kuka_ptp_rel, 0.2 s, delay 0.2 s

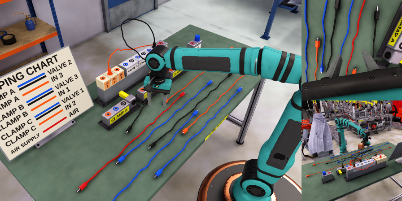R joints -21 -8 111 4 78 77, 527 198 110, -4 6 -100, 84 54 0, 55. Base. Camera -70 816 908, 53 -51 -67, -70 -72 0

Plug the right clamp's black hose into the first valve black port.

PTP_REL {A1 -0.87, A2 1.97, A3 -0.34, A4 6.08, A5 -3.30, A6 4.33}
